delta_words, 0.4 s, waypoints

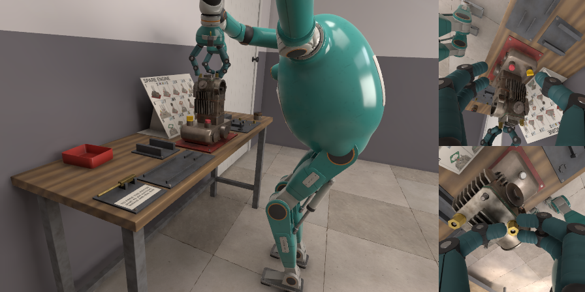R -12 88 1194, 0 100 0, 87 0 49, 11, tips 0 -15 129, 12 13 130, -12 14 131. L -32 61 930, 0 97 26, -100 0 0, 63, tips 0 41 145, 12 -39 147, -12 -39 147. Base. Camera 1063, 1 33 94, 100 -4 0

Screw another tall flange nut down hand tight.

R away 1 ccw 1 close 5t500504501i500496500m500496500 L right 0 open 1t500500500i500499500m500500500 B500500500
